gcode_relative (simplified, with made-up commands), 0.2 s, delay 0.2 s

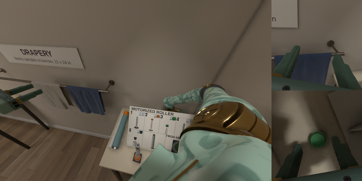R 219 -597 46, -27 -13 -96, -44 90 0, 54. L 656 67 473, 39 -92 -9, -92 -38 -14, 60. Base. Head -42 38. Camera 84 -58 729, 58 -53 -61, -67 -74 0

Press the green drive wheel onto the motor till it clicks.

T1 G91 G1 X-2.0 Y-0.6 Z-8.2 A0.0 B0.1 C-0.3 S54.3
